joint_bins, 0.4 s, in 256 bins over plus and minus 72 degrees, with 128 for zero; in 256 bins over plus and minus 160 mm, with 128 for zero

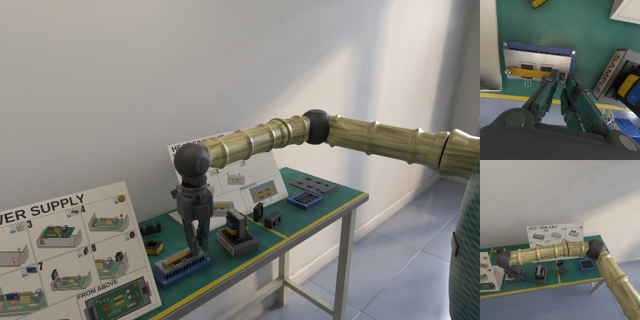R joints 94 15 88 85 -86 -90 -76, 781 114 73, 1 0 -100, -55 -83 0, 15. Torso joints 520. Base. Camera 359 738 566, 40 -85 -33, -91 -42 -2

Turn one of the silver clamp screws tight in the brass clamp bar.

127 130 129 129 128 127 49 34 128 128 128 128
